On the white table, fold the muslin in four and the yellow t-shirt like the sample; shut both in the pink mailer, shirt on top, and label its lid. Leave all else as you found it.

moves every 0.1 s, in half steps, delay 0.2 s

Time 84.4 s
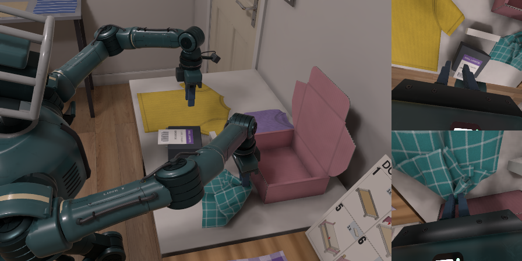C537 R545698445514599504477500597009e498633380 L503666504500600500522500403029e436628534

R504510501
R502502500
hold
hold
hold
hold
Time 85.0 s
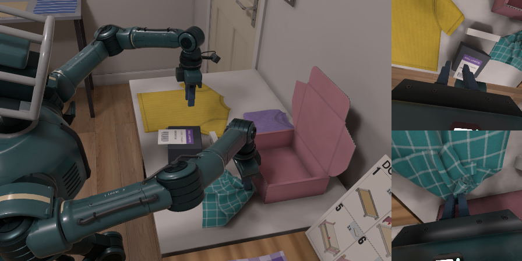C537 R547701445517598504477500597009e499634380 L503666504500600500522500403029e436628534

R500500500500500500510 L500500500500504500500
R500500500500500500521 L500500498500508500500
L500500498500510500500
R500500500500500500511 L503500496500510500500
R500496500e499494504 L503500496500510500500
R500490500e497486504 L501502496500510500500
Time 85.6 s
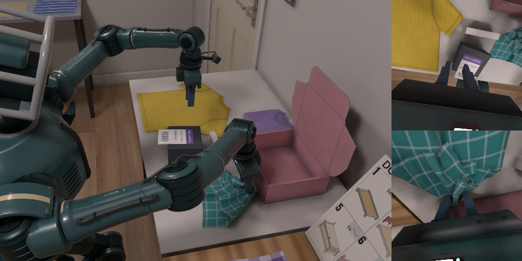C537 R547701445517598504477500597033e499634380 L503666504500600500517500401029e436628534

R498482498500504502500e498488502 L501502494500510500500
R497476493500510502500 L501502492500510500500
R497470491502512502500 L503500492500510500500
R495466491501514504500 L503500492500510500500
R495472491501516504500 L503502492500510500500
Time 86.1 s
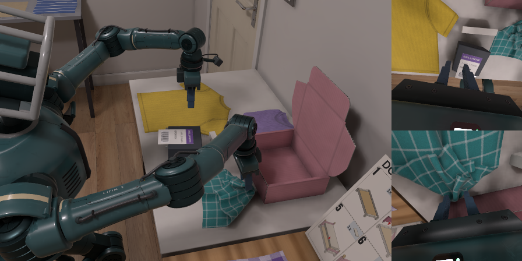C537 R546697445516599504481500598034e498632380 L503666502500600500507500400029e437628534

R496480489501516504500 L502502490500510500500
R494488487501518504500 L502502490500510500500
R492492487501518504500 L502502488498510500500
R490496486500520502500 L504502488498510500500
R490496484500522502500 L504502488500510500500
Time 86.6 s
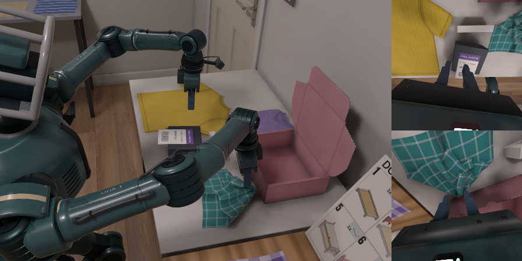C537 R545691442513599503496498600034e498628377 L504666500500600500498500400029e439628533

R489496482502522502500 L504502488500510500500
R489494482501522504497 L502502488500512500500
R487496482501524504497 L502502486500520500500
R487496480499526504500 L505504483500528500500
R488496478499526504500 L506504477500532500500
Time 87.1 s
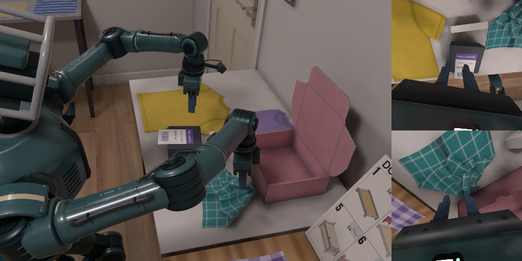C537 R541690437510599501519497598031e499625372 L505667496500600500485500401029e441629531

R488496478501526504500 L506506475500532500500
R486498477501528504500 L507508471500532500500e514494488
R483498479501528504500 L508508467500532500497e516494487
R483498479501528504500 L508508465500532500500
R483496479501528504500 L508510463500532500500
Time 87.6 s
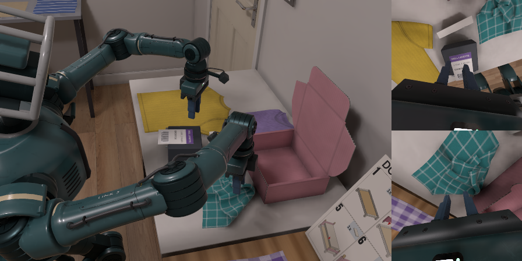C537 R537689431506600500543498590031e499622366 L507669489500600500457500410026e445628529

R483498479501530504500e497484481 L511510461498532500500
R481498481501530504497 L511510461498532500500
R483498481499530504500 L508512463500532500500
R483500483501528504500 L508514463500532500500
R482500485501528504500 L508514465500532498500
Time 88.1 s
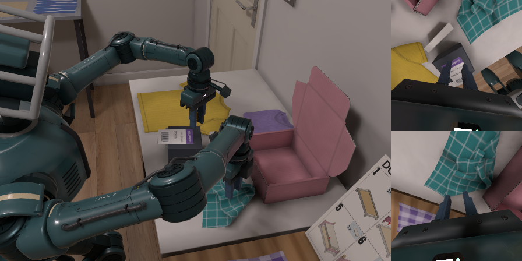C537 R533688426503600500564498577028e498619362 L509671480499600500434500425026e450629525

R482500485501528504500 L510514467498530498500
R482500487500528502500 L507514471498532500500
R482502489500528500500 L506516475500530500500
R479504490500528500500 L506518477500524500500
R482504489500528500500 L506520479500518500500
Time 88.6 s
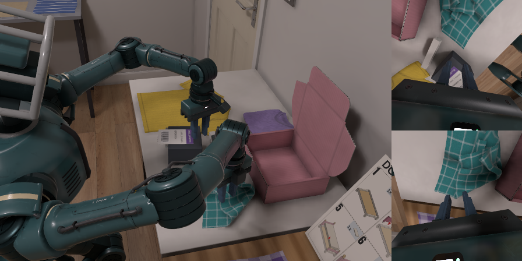C537 R528688422500600500582500558028e498617357 L511675471500600500415500448026e455631520

R482506489500526500500 L505524481500514500500
R482508489500526500500 L505528481500514500500e510506489
R481510491500524500500 L503532482500514500500
R483510493500524500500e495488495 L503532482500514500500
R485512493500524500500 L503534484500514500500
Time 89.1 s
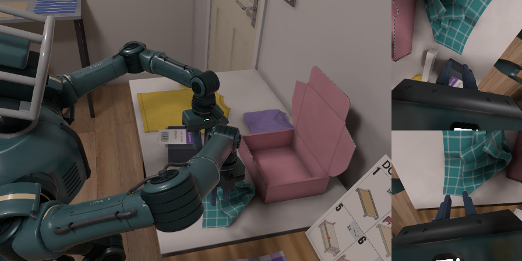C537 R523690420500600500593500536028e496614353 L512681466500600500407500462026e458634517

R487512494500522500500 L504534487498512498500
R489514494500520500500 L504534490498514498500
R491514494500520500500 L501532492500512500500
R492514497500518500500 L501530496500508500500
R494512497500516500500 L500530498
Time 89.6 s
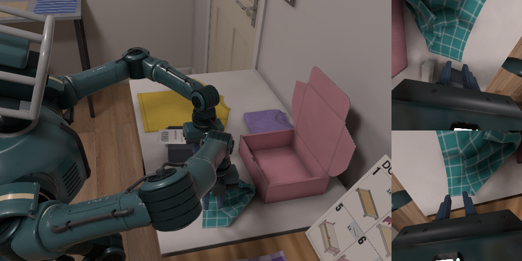C537 R519694418500600500599500514028e496613352 L513691462500600500403500475026e461639515

R494514499500514500500 L500528500
R496518499500512500500 L500526498
R496526499500508500500 L500528498
R498528500500504500500 L500526500
R500520500 L500516500
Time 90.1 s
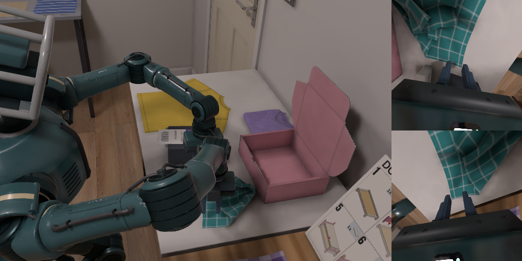C537 R518698417500600500600500501028e496614352 L513699461500600500403500477026e461643515

hold
hold
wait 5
R500504498 L502504500
R500508498 L502508500
R500514500 L502514500
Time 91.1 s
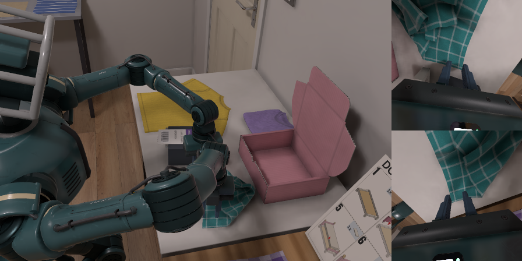C537 R518701418500600500600500501028e497615353 L513701461500600500403500477026e461644515

R502516500 L502514500
R502514500 L502514500502500500500
R500510500 L502512502
R500506500
hold
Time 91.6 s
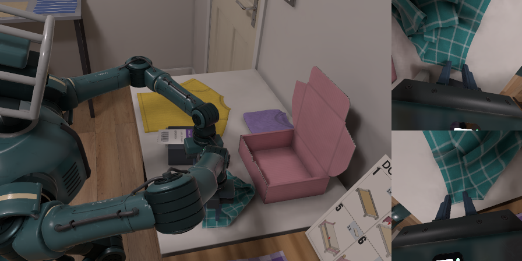C537 R518704417500600500600500501028e497617353 L514704461500600500403500477026e461645515

hold
R500500500
R500502500500502500500 L500504500
R500506500 L500506500
R500508500 L500508500
R500508500 L500506498
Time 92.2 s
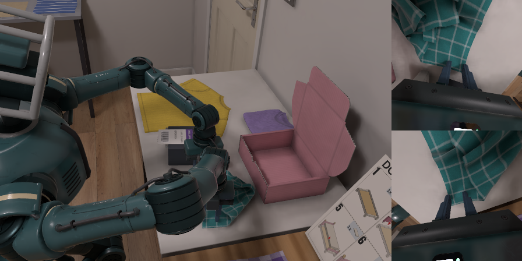C537 R518705417500600500600500500028e498617354 L514705462500600501403500477026e461646514

R500506500 L500506498
R500506500 L500506500
R500508500500500500497 L500508502
R500508500500500500508 L502508500
hold
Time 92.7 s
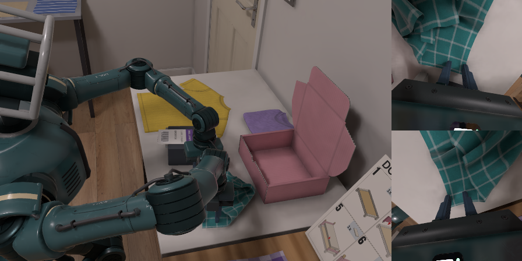C537 R518706417500600500600500500027e498618354 L514707462500600501403500477026e461647514

hold
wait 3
R500508500500500500496 L500506502500500502496
hold
hold
R500506498 L498508500
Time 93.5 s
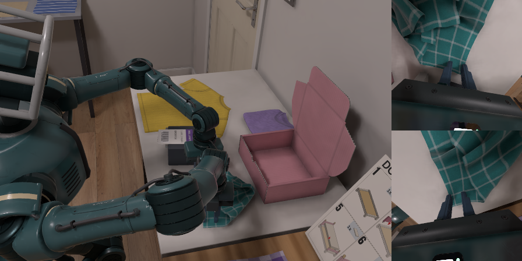C537 R518706417500600500600500500022e498618354 L514707462500600501403500477022e462647514

R500506498498500500495 L498508500500500500496
hold
R500508500 L500508502500500502497
hold
R500508500500500500495 L500508502500500502497
hold
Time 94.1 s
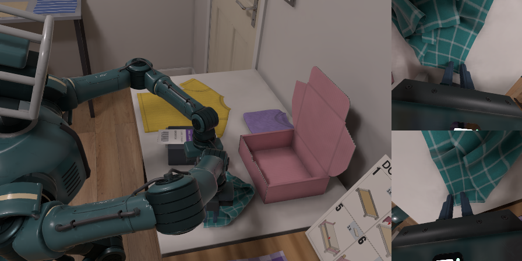C537 R518706417500600500600500500018e498618354 L514707462501600500403501477016e461647514

hold
R502506498
R502506498500500500496 L498508502500500502495
hold
R500508500 L498506500
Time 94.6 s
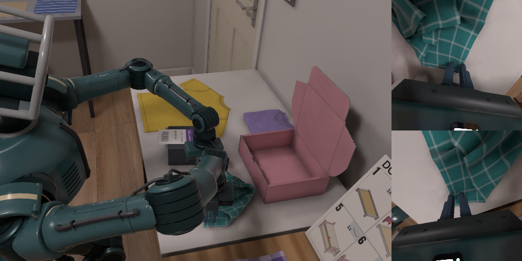C537 R518706417500600500600500500009e498618354 L514707462500600500403500477009e461647514

hold
R500508500498500500497 L500508500500500500497
hold
R502506498500500500504 L498508502500500502504
R502502500 L502502500500500500500
hold
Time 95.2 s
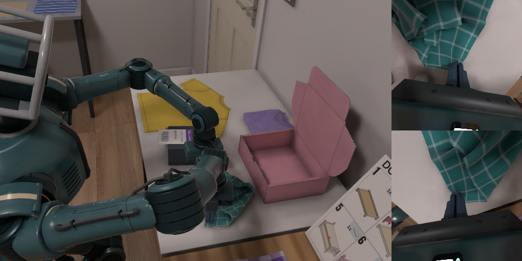C537 R518706417500600500600500500003e498618354 L514707462501600500403501477003e461647514

hold
hold
hold
R500502500500500500495 L500502500500500500495
hold
R500504500 L500504500
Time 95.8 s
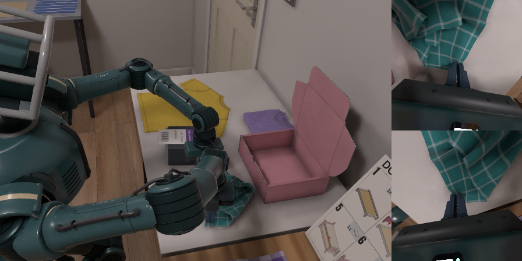C537 R518706417500600500600500500003e498618354 L514707462501600500403501477004e461647514

hold
R500506500 L500506500
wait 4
R500504500
L500504500
hold
R500506500
hold
hold
R502494500500500500510
R502488500500500502500
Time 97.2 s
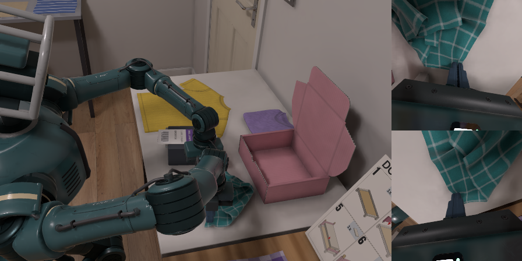C537 R518706417500600500600500500000e498618354 L514707462501600500403501477002e461647514

R504488503
R506492503498500500511
R506494501
R506496501500500500511
R506498501
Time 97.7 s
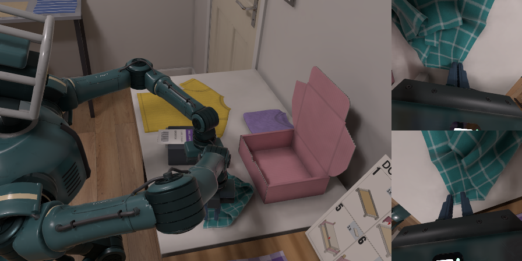C537 R519704418500600499600500500019e498617354 L514707462501600500403501477002e461647514

R508500501500500500512
R508500501
R508500501
hold
hold
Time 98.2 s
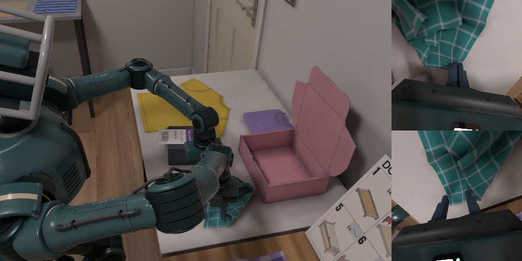C537 R521703418500600500600500500040e498617354 L514707462501600500403501477002e461647514

hold
R503504496
R503506494500498500497
R503508492
R503508494502500500500
R503506496
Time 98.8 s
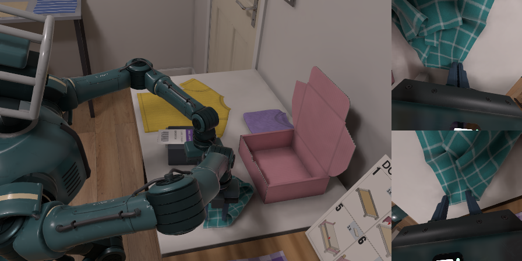C537 R521704417500600500600500501037e498618354 L514707462501600500403501477002e461647514

hold
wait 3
R500502500
R500506500
R500510500
R502510500
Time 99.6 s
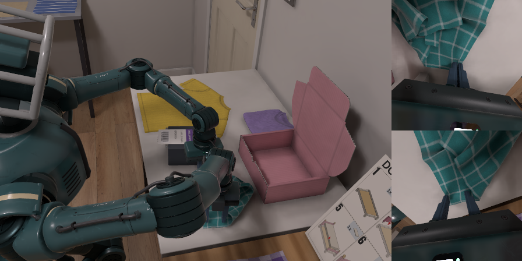C537 R522705417500600500600500501037e498619353 L514707462501600500403501477002e461647514

R502510500
R500512500
R500510500
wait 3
R500510500500500500497
R500508500
hold
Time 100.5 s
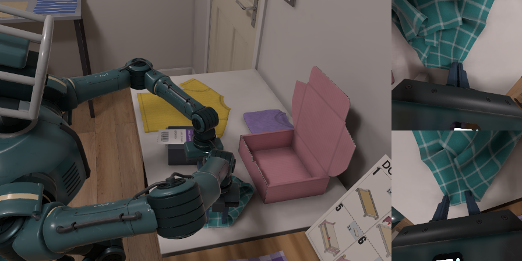C537 R522706417500600501600500501034e498619353 L514707462501600500403501477002e461647514

hold
R500508500498500500495
hold
hold
hold
R500510498500500500496
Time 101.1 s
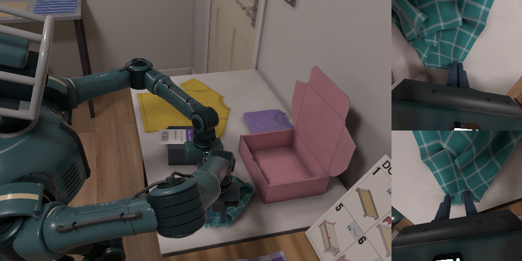C537 R522706417500600500600500501029e498619354 L514707462501600500403501477002e461647514

hold
hold
R500508498
R500508498500500500495
hold
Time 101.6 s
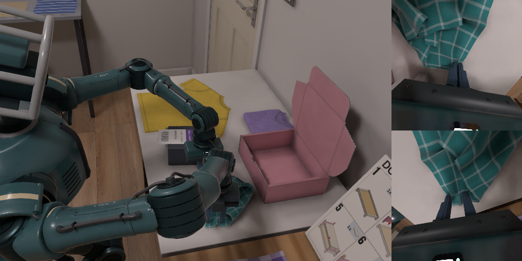C537 R522706417500600500600500501026e498619353 L514707462501600500403501477002e461647514

hold
R500510498
R500510498498500500496
hold
R502508498500500502497
hold
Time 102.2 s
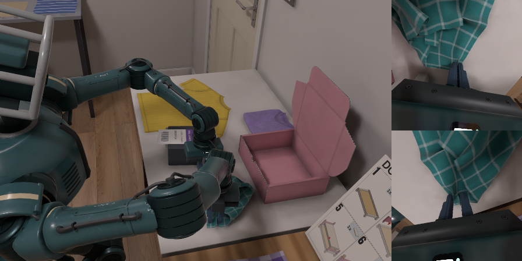C537 R522706417500600501600500501018e498619353 L514707462501600500403501477002e461647514

R500510498500500500497
hold
hold
R500508498
R500508498498500500497
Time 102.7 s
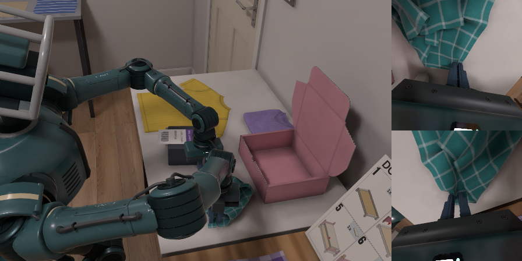C537 R522706417500600501600500501012e498620353 L514707462501600500403501477002e461647514

hold
R500510500
hold
R500510498500500502497
R500508498
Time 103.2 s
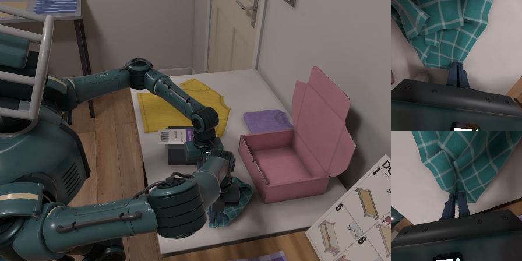C537 R522706417500600500600500501010e498619353 L514707462501600500403501477002e461647514

R498508498
R498510498
hold
hold
hold
hold
hold
hold
hold
R498508498
hold
R498510498
hold
hold
hold
hold
hold
hold
hold
hold
hold
hold
hold
hold
R498508498
hold
R498510498
hold
hold
hold
hold
hold
hold
hold
hold
hold
hold
hold
hold
hold
hold
R498508498
hold
R498510498
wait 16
R498508498 L500504500500500502500
R498506498498502500500 L500502500
R498504498 L500500500500500502500
R500502498498500502500 L500496500500500502500
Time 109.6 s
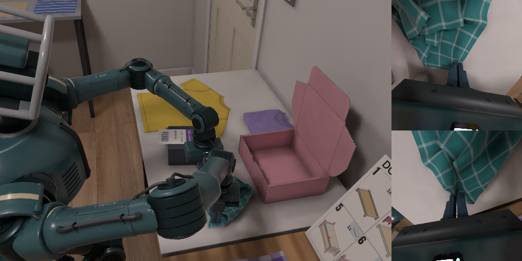C537 R522706417500600501600500501005e498619353 L514707462501600500403501477002e461647514

R500494498498498502500 L500488500
R503486496500496500495 L500480500
R503478496500494500500 L500476502
R505474495500492500500 L500474502
R505472495500492500500 L500470500
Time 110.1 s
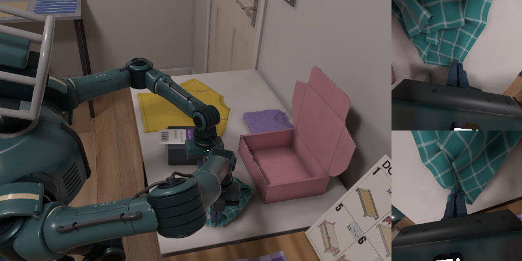C537 R522704416500600500600500502003e498618353 L514704462500600500403500477002e461645514

R505468495500490500500 L500466500
R503466494500490500500 L500464500
R503464494500490500500 L500462500
R503460496500490502500 L498460500
R503458496500490502500 L498458500
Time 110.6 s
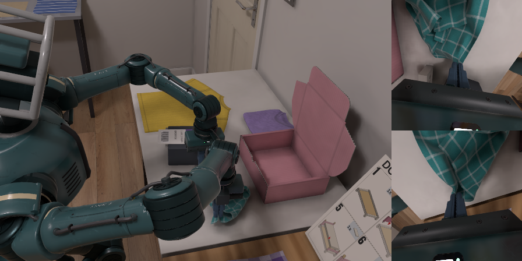C537 R523696415500600500599500511002e496615349 L514695462500600500403500477002e461641514

R501456496 L498454502
R498454498500496500500 L498452500e498472498
R498452498500496500500 L496452499e499468496
R498452498500496500500 L496450499
R496450497500496500500 L494450499
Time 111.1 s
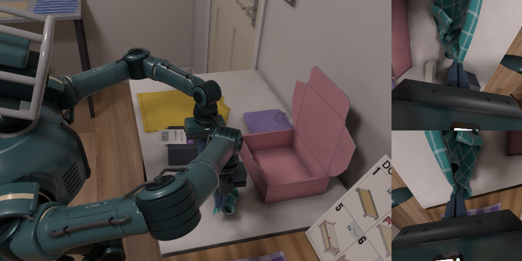C537 R523684414500600500598501517002e494611347 L513683462500600500403500477002e461635514

R496450497498496500500e486476498 L492450499
R496450497500496500500e486474498 L492448499
R494452497500496500500 L492450499
R492454497500496500500 L492450499
R490456496 L490454498
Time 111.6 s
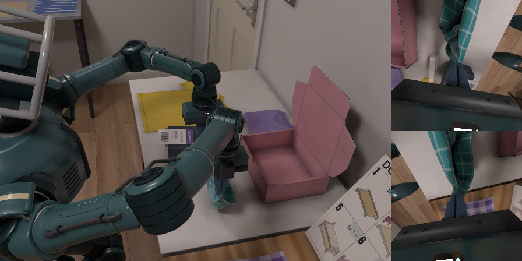C537 R522672413500600499598500521002e492606346 L512671462500600500403500477002e460630513

R490456496 L486456498e490470498
R488458498 L485458495e487458496
R485460495 L483458495e487460496
R481464495 L483460495e486464498
R479464494 L480464497e484464499
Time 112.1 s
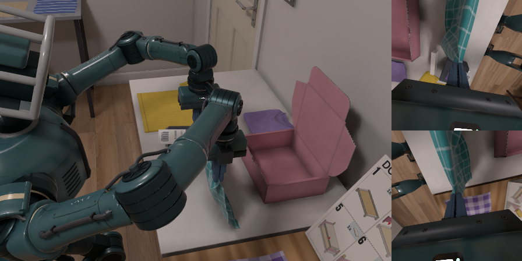C537 R520660412500600500597500523002e488602345 L509658461500600500403500476002e458622513

R479468494 L478468496e486470500
R479470494 L479470494
R481474495 L479472494
R481476495 L481474495e486476498
R480478497 L483476495e482468497
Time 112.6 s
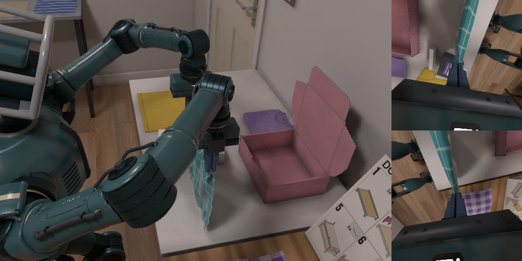C537 R514650411500600499597500523002e484597342 L503648459500600500403500476002e454613512

R482480497 L484480497e484476499
R486484498 L486484498
R492492499 L492490499
hold
L500500500
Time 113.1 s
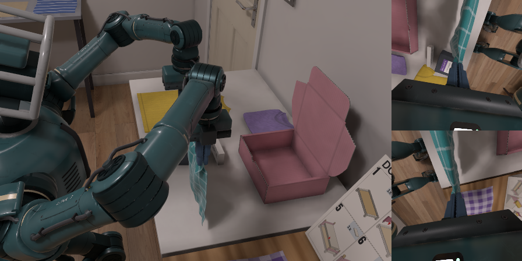C537 R510645410500600499597500523002e482595341 L499643458500600500403500476002e451608512

hold
hold
hold
hold
hold
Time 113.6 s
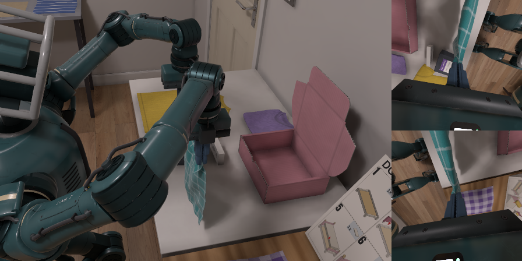C537 R509645410500600499597500523002e482595341 L498642458500600500403500476002e451608512

hold
hold
hold
hold
hold
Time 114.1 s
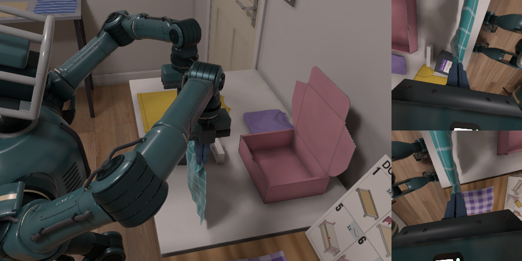C537 R509645410500600499597500523002e482595341 L498642458500600500403500476002e451608512

hold
hold
hold
hold
hold
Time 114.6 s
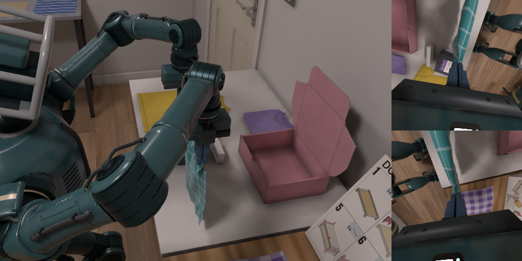C537 R509645410500600499597500523002e482595341 L498642458500600500403500476002e451608512

hold
hold
hold
hold
hold
